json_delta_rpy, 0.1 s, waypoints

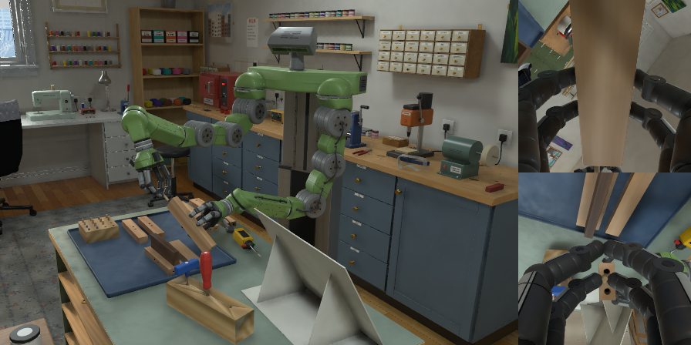R 683 -117 246, -4 35 -93, -100 -3 3, 0, tips 18 -7 146, 18 6 146, -18 10 147, -18 -10 147. L 670 14 165, 100 2 -4, 1 63 78, 42, tips 18 29 145, 18 -29 145, -18 -29 145, -18 29 145. Base. Camera 1688 1002 747, -78 -56 -28, -58 81 2

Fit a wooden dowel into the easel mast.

{"right": {"position": {"x": -2.9, "y": 4.1, "z": -5.1}, "rotation": {"roll": -0.6, "pitch": 0.0, "yaw": 0.2}, "thumb": {"thumb_x": 0.0, "thumb_y": 1.9, "thumb_z": -0.8}, "index": {"index_x": 0.0, "index_y": -3.0, "index_z": -1.4}, "middle": {"middle_x": 0.0, "middle_y": -6.2, "middle_z": -1.9}, "ring": {"ring_x": 0.0, "ring_y": 5.7, "ring_z": -2.2}}, "left": {"position": {"x": -0.1, "y": -0.3, "z": 0.3}, "rotation": {"roll": 0.1, "pitch": 0.2, "yaw": -0.1}, "grip": 0.23, "thumb": {"thumb_x": 0.2, "thumb_y": -45.6, "thumb_z": -26.1}, "index": {"index_x": 1.0, "index_y": 61.4, "index_z": -49.7}, "middle": {"middle_x": 1.0, "middle_y": 60.8, "middle_z": -48.9}, "ring": {"ring_x": 1.0, "ring_y": -61.0, "ring_z": -42.0}}, "base": {"forward": 0.1, "left": -0.5, "turn_left": 0.0}}
